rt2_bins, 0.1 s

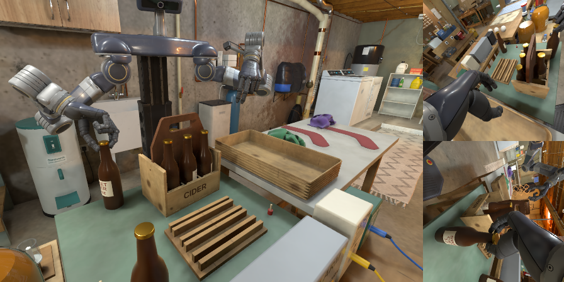R 379 -317 216, 53 14 -84, -21 98 3, 22, tips 15 27 124, 24 65 125, 6 63 125, -10 40 65, -21 39 58. L 428 152 332, -10 -14 -98, -82 58 1, 45, tips 15 -17 124, 24 -76 125, 7 -77 125, -10 -40 66, -21 -39 59. Base. Camera 1034 -359 463, -78 51 -36, 53 85 3

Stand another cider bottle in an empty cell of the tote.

0 128 128 128 128 128 128 239 127 127 128 128 128 128 128 128 128 128 128 127 128 128 128 128 128 128 128 128 128 136 128 128 128 128 128 128 128 128 128 128 128 128 128 128 128 128 128 128
